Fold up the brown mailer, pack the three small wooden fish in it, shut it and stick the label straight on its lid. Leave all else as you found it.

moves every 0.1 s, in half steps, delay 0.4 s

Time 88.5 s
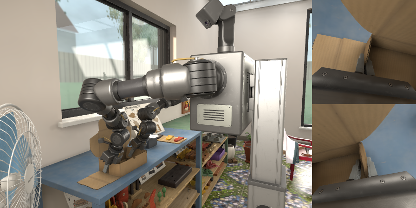C505 R462604551452583530554500584018e526520577 L435608504459588525552500585003e443509441

R495520504507494508504
R493528502
R493540502506496509504
R493550502
R495552504
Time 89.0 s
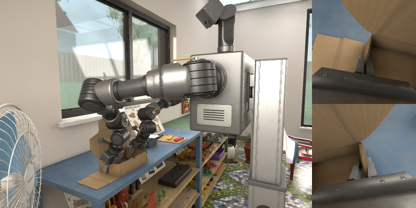C505 R462604551452582531554500584017e526520577 L435608504459588525552500585003e443509442

R495550504507494508500
R495538504
R495524504
R495514504507494510504
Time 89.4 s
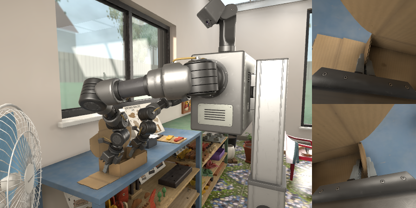C505 R462605551452582531554500584016e526520577 L435608504459588525552500585003e443509442

R496508505
R495506504
R495506504507492510504
hold
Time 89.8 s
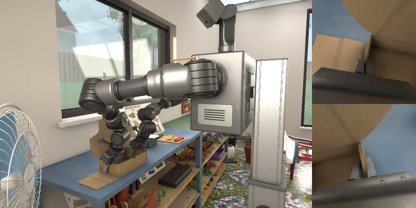C505 R462605551453583531554500584015e526521577 L435608504459588525552500585003e443509442

hold
R496508502509494509504
hold
hold
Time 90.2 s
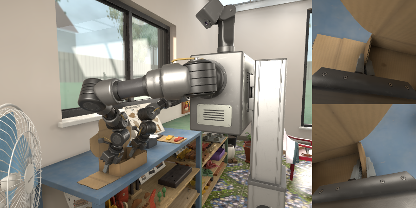C505 R462605551453583530554500584013e526521577 L435608504459588525552500585003e443509441

R494508501507494510504
hold
hold
hold
